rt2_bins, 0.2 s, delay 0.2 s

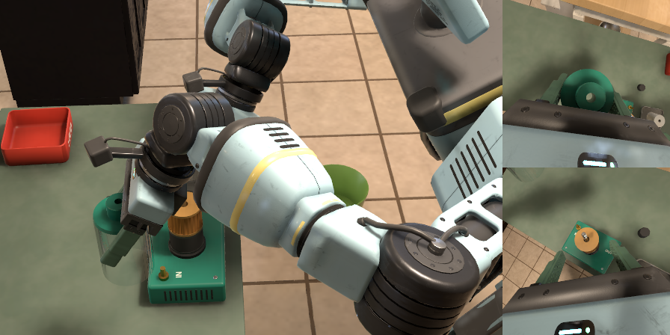R 492 58 982, 47 36 -81, 60 -80 0, 83. L 609 235 1053, 54 -2 -84, -5 -100 -1, 68. Base. Camera 505 934 1786, -8 -74 -67, -99 11 0

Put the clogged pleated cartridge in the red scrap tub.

0 129 129 126 128 128 128 63 128 128 128 128 128 128 110 128 128 128
